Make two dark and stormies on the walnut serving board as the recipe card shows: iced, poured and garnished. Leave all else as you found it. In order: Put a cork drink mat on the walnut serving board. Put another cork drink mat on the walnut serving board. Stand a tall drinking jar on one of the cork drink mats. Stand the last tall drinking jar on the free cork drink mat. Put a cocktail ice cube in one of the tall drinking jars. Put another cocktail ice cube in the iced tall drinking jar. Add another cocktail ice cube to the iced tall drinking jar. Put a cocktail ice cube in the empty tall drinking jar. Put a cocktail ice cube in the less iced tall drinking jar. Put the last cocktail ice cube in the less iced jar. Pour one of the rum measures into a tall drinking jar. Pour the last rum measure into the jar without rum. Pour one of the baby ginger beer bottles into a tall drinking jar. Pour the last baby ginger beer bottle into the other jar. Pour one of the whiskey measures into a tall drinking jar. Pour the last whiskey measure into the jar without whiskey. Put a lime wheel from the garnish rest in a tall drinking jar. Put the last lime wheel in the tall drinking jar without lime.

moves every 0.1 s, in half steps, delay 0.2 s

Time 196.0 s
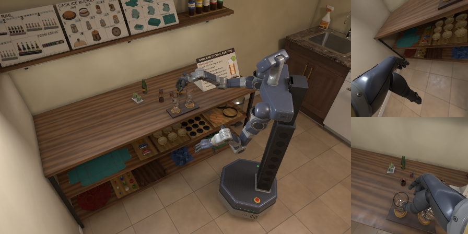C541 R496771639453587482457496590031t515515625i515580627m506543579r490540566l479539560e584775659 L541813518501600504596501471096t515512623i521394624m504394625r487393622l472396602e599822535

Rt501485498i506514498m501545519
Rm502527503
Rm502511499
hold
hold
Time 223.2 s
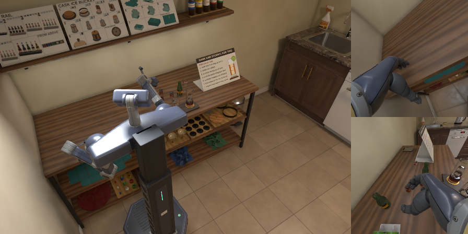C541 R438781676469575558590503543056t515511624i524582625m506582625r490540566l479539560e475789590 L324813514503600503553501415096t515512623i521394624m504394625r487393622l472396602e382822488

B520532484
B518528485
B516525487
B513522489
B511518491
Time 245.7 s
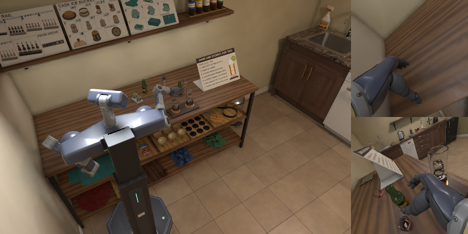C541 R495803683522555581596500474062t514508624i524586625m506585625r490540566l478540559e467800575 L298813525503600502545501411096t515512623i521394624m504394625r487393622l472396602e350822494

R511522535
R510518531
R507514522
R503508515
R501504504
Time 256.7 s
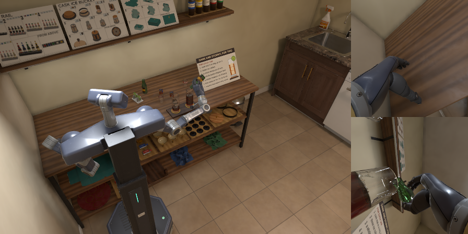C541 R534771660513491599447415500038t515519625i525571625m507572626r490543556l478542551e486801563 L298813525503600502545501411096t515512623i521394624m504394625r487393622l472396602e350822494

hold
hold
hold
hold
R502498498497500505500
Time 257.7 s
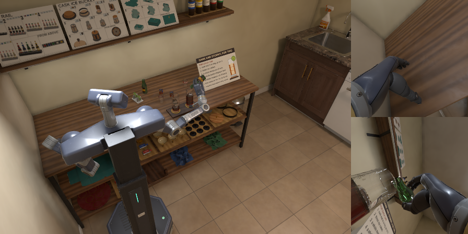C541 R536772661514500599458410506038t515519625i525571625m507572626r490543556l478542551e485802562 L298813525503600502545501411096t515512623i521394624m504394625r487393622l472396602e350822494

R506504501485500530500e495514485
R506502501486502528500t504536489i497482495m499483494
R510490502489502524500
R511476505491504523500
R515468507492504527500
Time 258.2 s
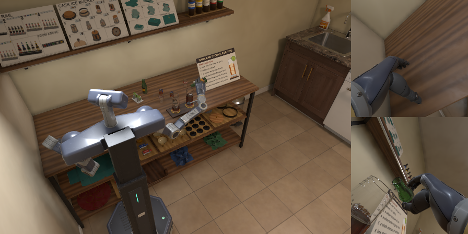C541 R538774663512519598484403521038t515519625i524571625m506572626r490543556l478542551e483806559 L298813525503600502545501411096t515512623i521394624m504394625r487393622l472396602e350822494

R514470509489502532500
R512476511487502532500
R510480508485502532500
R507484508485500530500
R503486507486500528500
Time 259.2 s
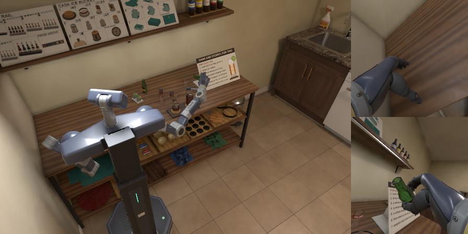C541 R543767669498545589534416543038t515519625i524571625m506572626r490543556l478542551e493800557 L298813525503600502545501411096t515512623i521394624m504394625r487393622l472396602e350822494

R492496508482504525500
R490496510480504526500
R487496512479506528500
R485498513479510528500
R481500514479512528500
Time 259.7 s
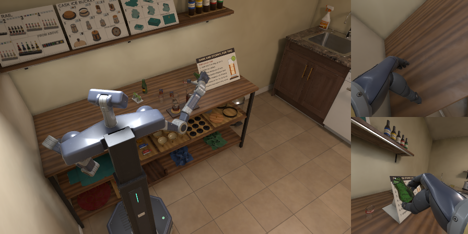C541 R541767672487558580553435555038t515519625i524571625m506572626r490543556l478542551e497794559 L298813525503600502545501411096t515512623i521394624m504394625r487393622l472396602e350822494

R473502519479514528500
R469506520480518526500
R463508521483524523500
R458512522487528520500
R454514523492530517500
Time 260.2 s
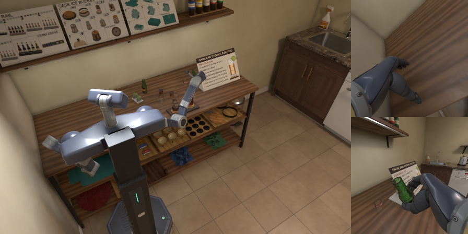C541 R534769677481568570574463556038t515519625i524571625m506572626r490543556l478542551e496788566 L298813525503600502545501411096t515512623i521394624m504394625r487393622l472396602e350822494

R452518522497534516500e466506525
R451520520501536513500
R451524520504536509500
R448528521506534510500
R448530521508534510500
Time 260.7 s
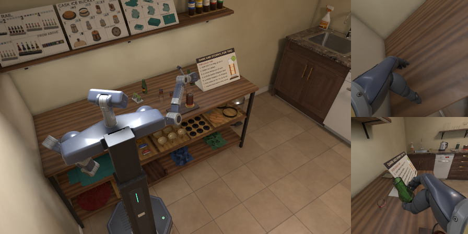C541 R522775684493569572592477532038t515519625i524571625m506572626r490543556l478542551e487789573 L298813525503600502545501411096t515512623i521394624m504394625r487393622l472396602e350822494

R449536519510534508500
R449538519512534509500
R449544518514534511500
R451550518514532511500
R455564519513530515500
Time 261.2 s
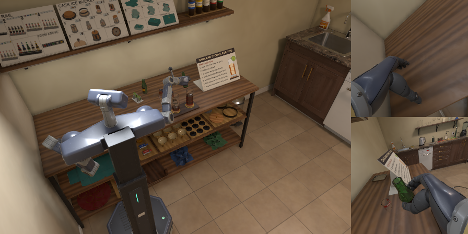C541 R508785690511563577599484499038t515519625i524571625m506572626r490543556l478542551e474792579 L298813525503600502545501411096t515512623i521394624m504394625r487393622l472396602e350822494

R460572516513528517500
R474570509509520514500
R487560501504512511500
R497544497
R498532498502500502500
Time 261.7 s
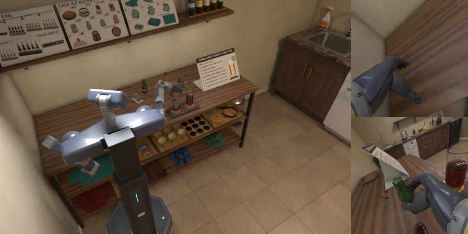C541 R499804695522557579597498475038t515519625i524571625m506572626r490543556l478542551e462790584 L297813525503600502545501411096t515512623i521394624m504394625r487393622l472396602e350822494

R498522498
R498514498t502527493i498486497m500487496
Rt500510499i499495499m500496499
Rt500499500i500501500m500501500
Rt500498500i500502500m500502500
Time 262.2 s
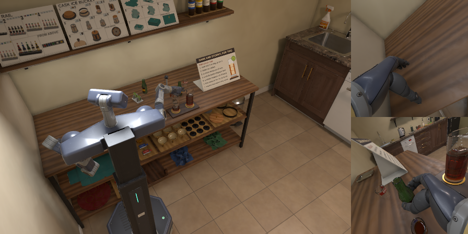C541 R499811695522557579597500474038t515518625i524572625m506572626r490543556l478542551e461791584 L298813525503600502545501411096t515512623i521394624m504394625r487393622l472396602e350822494

Rt500497500i500504500m500503500
Rt500497500i500504500m500504500
Rt500491500i500511500m500511500r500498503l500498503
Ri500510500m500511500r500499503l500499503
Rm500508499r500498507l501498506
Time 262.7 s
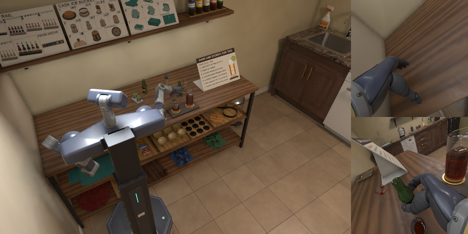C541 R499811695521557579597500474047t515514625i524576626m506576626r490543556l478542551e461791584 L298813525503600502545501411096t515512623i521394624m504394625r487393622l472396602e350822494

Rt500498499l501499503
Rr500500504
Rt500501500r500500502l500500502
Rr500500502
hold
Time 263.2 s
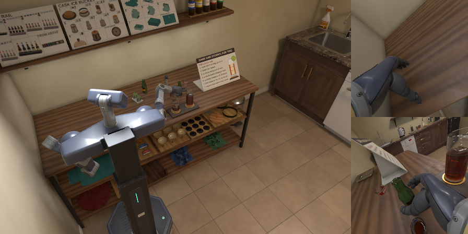C541 R499811695521557579597500474063t515507624i524585626m506586625r490541563l478540556e461791584 L298813525503600502545501411096t515512623i521394624m504394625r487393622l472396602e350822494

Rr500500502l500500502
R499496494
R496488481e510512490
R491476467l501499501
R487464454r500499500
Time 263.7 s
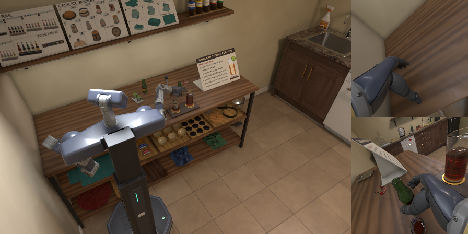C541 R499811694521557579596500474062t515508625i524585626m506586625r490541566l478540559e461791584 L297813525503600502545501411096t515512623i521394624m504394625r487393622l472396602e350822494

R486460444
R484458441
R481460445
R466468460504490501500
R447480478508478500500
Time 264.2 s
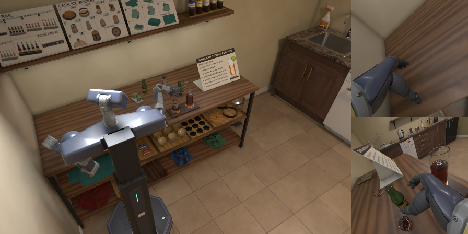C541 R495801681521557579597500474062t515508625i524585626m506586625r490540566l479539560e463801576 L297813524503600502545501411096t515512623i521394624m504394625r487393622l472396602e350822494

R426492500509472498500
R412500520511470498500
R406502527513468499500
R407504525511466498500
R406502518510466500500e494510490
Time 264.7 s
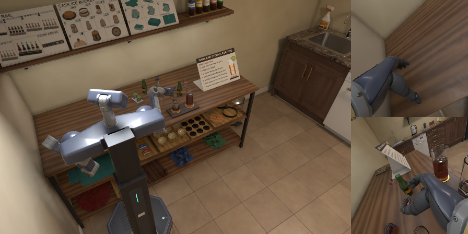C541 R476798681503551586600501496063t515508625i524585626m506586625r490540566l479539560e461807569 L297813524503600502545501411096t515512623i521394624m504394625r487393622l472396602e350822494

R407502514512466503500e496510489
R408504509512466503500e495510487
R405508502510466502500e493512484
R408512500509468504500e493512486
R415518506511470505500
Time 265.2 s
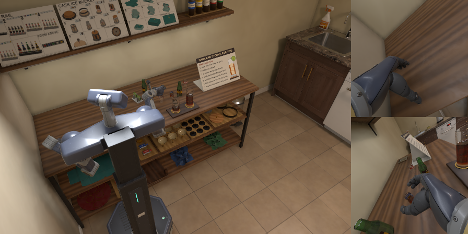C541 R449800686475542587596500527063t515508625i524585626m506586625r490540566l479539560e459810566 L297813524503600502545501411096t515512623i521394624m504394625r487393622l472396602e350822494

R435520515509474504500
R459518520505480503500
R481508514
hold
R500498498
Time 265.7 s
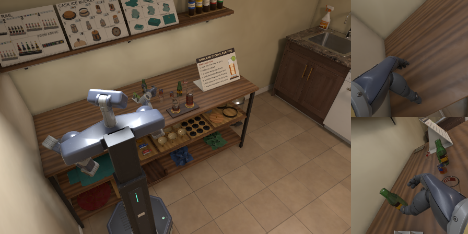C541 R431804689454535582587500549063t515508625i524585626m506586625r490540566l479539560e457812564 L297813524503600502545501411096t515512623i521394624m504394625r487393622l472396602e350822494

hold
R500500500
R494502511
R487506522
R479510528
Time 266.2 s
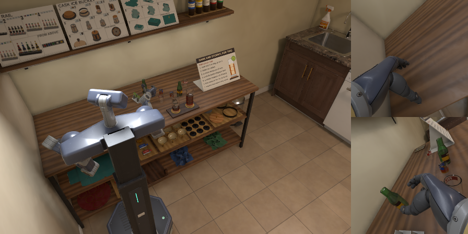C541 R430805690454534582587500549063t515508625i524585626m506586625r490540566l479539560e457812565 L297813524503600502545501411096t515512623i521394624m504394625r487393622l472396602e350822494

R476512534
R476514536
R478514536
R478514536
R480512535
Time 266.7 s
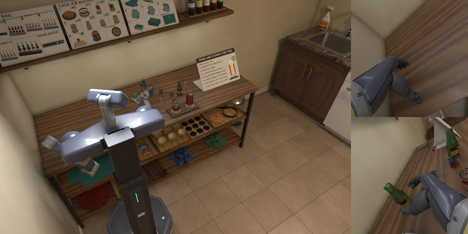C541 R424808699454534582587500549063t515508625i524585626m506586625r490540566l479539560e453807572 L297813525503600502545501411096t515512623i521394624m504394625r487393622l472396602e350822494

R484508525
R488504516
hold
R500500500
hold
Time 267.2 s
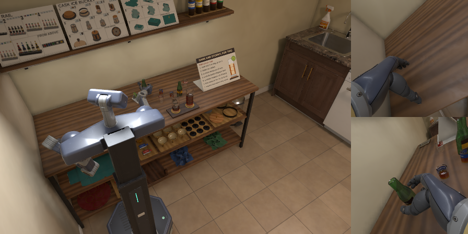C541 R420811707454534582587500549063t515508625i524585626m506586625r490540566l479539560e447800579 L297813525503600502545501411096t515512623i521394624m504394625r487393622l472396602e350822494

Rt500503500i500496500m500496500
Rt500504500m500495500
Ri500496500m500495500
R501496496t500504500i500495500m500495500
Rt500504500i500495500m500495500
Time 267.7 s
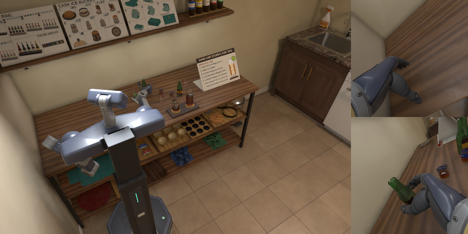C541 R420812707454534582587500549056t515511625i524582626m506582625r490540566l479539560e447799579 L297813524503600502545501411096t515512623i521394624m504394625r487393622l472396602e350822494

Ri500495500m500495500
Rt500504500i500495500m500495500
Rt500504500i500495500m500495500
Rt500504500i500494500m500495500
Rt500505500i500500499m500501500
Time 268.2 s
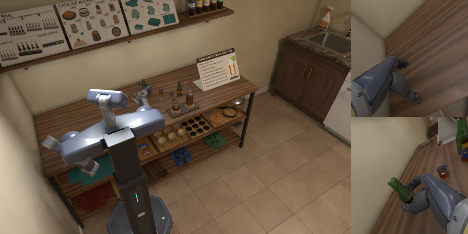C541 R420811707454534582587500549045t515516625i524576626m506576625r490540566l479539560e447799579 L297813524503600502545501411096t515512623i521394624m504394625r487393622l472396602e350822494

Rt500506499i500497499m500498499
Rt501518496i499491498m500492497r500500497l500501498
Rt502528492i498484496m499485495l501500497
Rt502530491i498483496m499484495r500500497
Rt503530491i498482496m499484495r500500497l501501497
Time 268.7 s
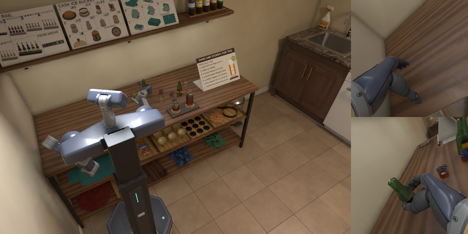C541 R420812707454534582587500549039t515519624i524574625m507574625r490540565l479539559e447799579 L297813525503600502545501411096t515512623i521394624m504394625r487393622l472396602e350822494

Rr500500497l501500497
Rt503530491
Rr500500497l500500498
hold
R500496498r500501497l500500498
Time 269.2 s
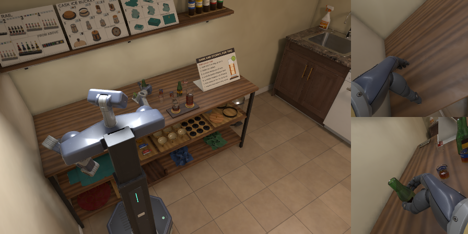C541 R420812707454534582587500549038t515520624i524573625m506573625r490540561l479539555e447799579 L297813524503600502545501411096t515512623i521394624m504394625r487393622l472396602e350822494

R500482498
R501466496r500501498l500501498e507492506
R502448492502504500500e507492506
R508438483502508500500
R518438463500514500500r500501499l500501499
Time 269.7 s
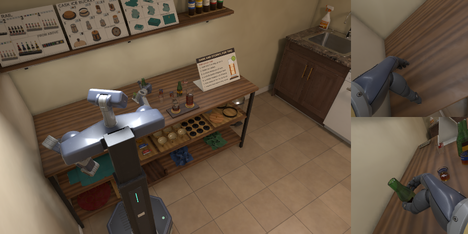C541 R420807707454535582587500549038t515520624i524573625m506573625r490541557l479540552e448799580 L297813525503600502545501411096t515512623i521394624m504394625r487393622l472396602e350822494

R529446441498518500500
R538456422500518500500
R544462413500516500500r499502499l500501500
R546470410500516500500e518538455
R545476407500518500500e516536454
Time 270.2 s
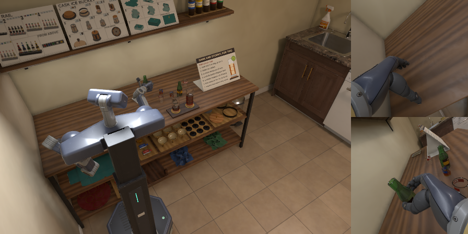C541 R427794693466535587593500536038t515520624i524573625m506573625r490541556l478541551e450804574 L297813524503600502545501411096t515512623i521394624m504394625r487393622l472396602e350822494

R545480405500518500500
R545482405500518500500
R547484406500520500500
R549486408500522500500
R553488409500522500500
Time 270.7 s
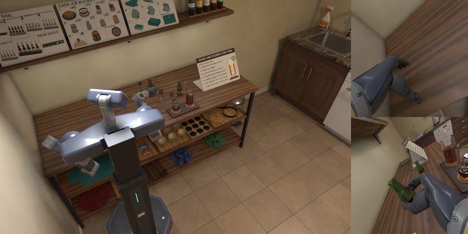C541 R440788668481535591598501520038t515520624i524573625m506573625r490543556l478542551e453815561 L297813524503600502545501411096t515512623i521394624m504394625r487393622l472396602e350822494

R555490410500524500500e504518456
R556490412500526500500e505516458
R558492414500526500500e501514459
R561494417498526500500
R565492418498526500500
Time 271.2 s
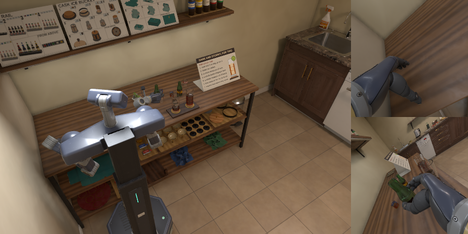C541 R455785644501536593600501499038t515520624i524573625m506573625r490543556l478542551e453821548 L297813524503600502545501411096t515512623i521394624m504394625r487393622l472396602e350822494

R570494423500526500500
R574496426500526498500
R579496431500526498500
R582496436500524500500
R584498443500522500500
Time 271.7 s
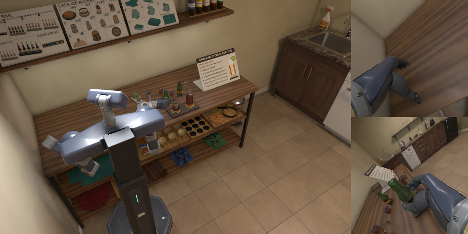C541 R474784623523537590597501475038t515520624i524573625m506573625r490543556l478542551e452824536 L297813524503600502545501411096t515512623i521394624m504394625r487393622l472396602e350822494

R586500451500522500500
R582500463500522500500
R571500475500520500500
R551502493500516500500
R529502506500512500500
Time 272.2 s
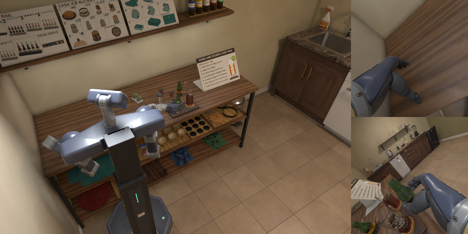C541 R498784610540537584590501456038t515520624i524573625m506573625r490543556l478542551e451825529 L297813524503600502545501411096t515512623i521394624m504394625r487393622l472396602e350822494

R512502509500508500500
hold
hold
hold
R498498498495500497500
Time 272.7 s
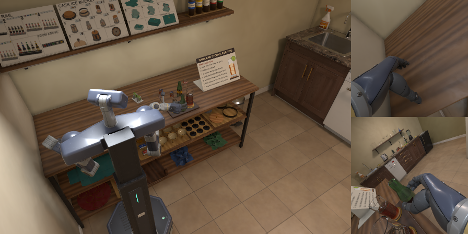C541 R504785611547537580586501449038t515520624i524573625m506573625r490543556l478542551e453825532 L297813525503600502545501411096t515512623i521394624m504394625r487393622l472396602e350822494

R498498502489500494500
R495496505482500490500
R495496505476500487500
R495494505473500484500
R495494505471500481500e511496515
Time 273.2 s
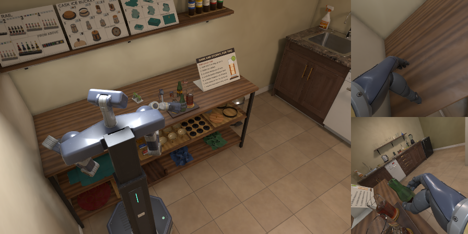C541 R503785612549543576586490450038t515520624i524573625m506573625r490543556l478542551e453824534 L297813524503600502545501411096t515512623i521394624m504394625r487393622l472396602e350822494

R492492507470500479500
R494492507470500479500
R492492508469498481500
R494492509467500483500
R494492507467500483500
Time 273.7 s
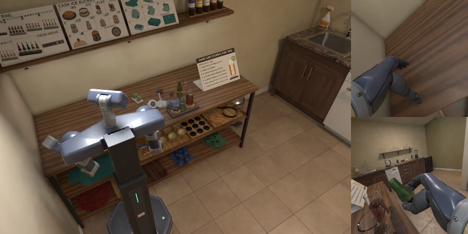C541 R502784614558553562582462457038t515519624i524573625m506573625r490543556l478542551e455824538 L297813525503600502545501411096t515512623i521394624m504394625r487393622l472396602e350822494

R494492507469500481500
R494490507469500481500
R494490507469500481500
R495492505467500481500
R495492505467500481500
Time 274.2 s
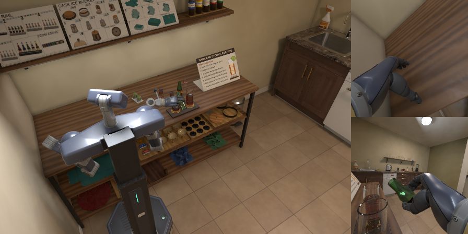C541 R501783616568559545573437473038t515519624i523572625m506573625r490543556l478542551e456822542 L297813524503600502545501411096t515512623i521394624m504394625r487393622l472396602e350822494

R494490507469500483500
R495490505471500483500
R497492503473498484500
R497492503476500487500e509498504
R498492502482500490500
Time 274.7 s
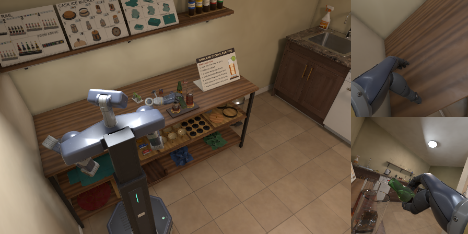C541 R500781618577557527561421494038t515519624i523572625m506572625r490543556l478542551e457822544 L297813525503600502545501411096t515512623i521394624m504394625r487393622l472396602e350822494

R498492500486500491500
R498494498489500494500
R498494498491500494500
R500494498491500494500
R500496498491500494500
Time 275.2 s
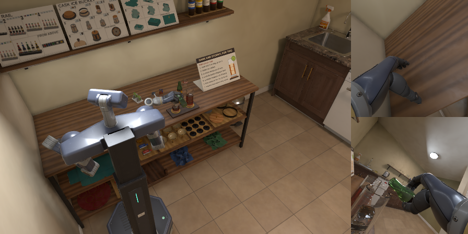C541 R499779618582554519554416507038t515519624i523572625m506572625r490543556l478542551e458821545 L297813525503600502545501411096t515512623i521394624m504394625r487393622l472396602e350822494

R500496498491500494500
R501494496491500496500
R501494496491500496500
R499494496493500494500
R498494498493500494500
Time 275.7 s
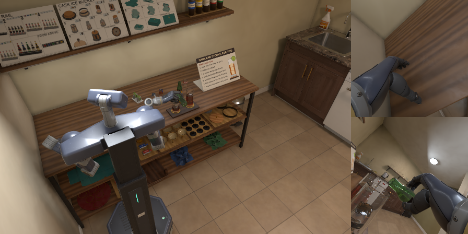C541 R500778618585551514549414514038t515519624i523572625m506572625r490543556l478542551e458821545 L297813525503600502545501411096t515512623i521394624m504394625r487393622l472396602e350822494

R500494498491500496500
R500494498491500496500
R498494498491500494500
R498494498493500494500
R500494498493500494500
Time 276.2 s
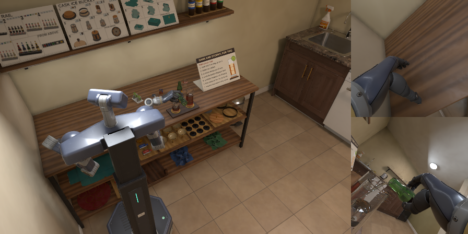C541 R500777618587548510545413521038t515519624i523572625m506572625r490543556l478542551e458821544 L297813525503600502545501411096t515512623i521394624m504394625r487393622l472396602e350822494

R500494498491500494500
R498494498491500496500
R498494498491500496500
R498492500493498494500
R498494500493500494500
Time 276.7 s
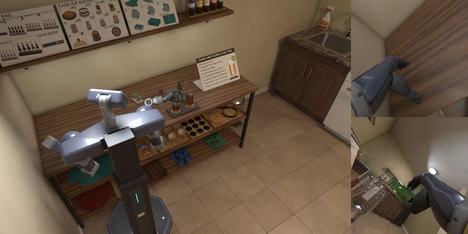C541 R500776618589545506541413528038t515519624i523572625m506572625r490543556l478542551e458821544 L297813524503600502545501411096t515512623i521394624m504394625r487393622l472396602e350822494

R498494500491500496500
R498494500491500496500
R498492500493500494500
R500492500491500494500
R500494500491500496500
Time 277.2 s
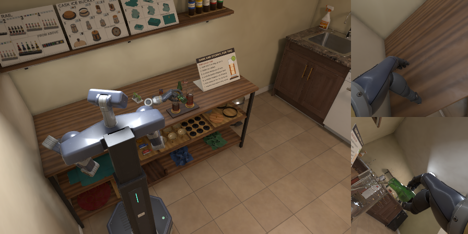C541 R499775618591541503537414535038t515519624i523572625m506572625r490543556l478542551e459821544 L297813525503600502545501411096t515512623i521394624m504394625r487393622l472396602e350822494

R498494500491500496500
R498494502491500494500
R498492502491500494500
R498492502489500494500
R497492503487500493500
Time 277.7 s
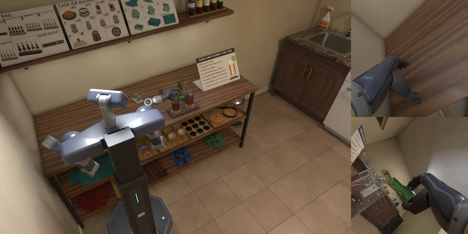C541 R499773619593536499533416543038t515519624i523572625m506572625r490543556l478542551e459821545 L297813524503600502545501411096t515512623i521394624m504394625r487393622l472396602e350822494

R497492503488500491500
R495490505486500491500
R495492505485500493500t502531490m500486496
R495492505487498493500
R497492503489498494500
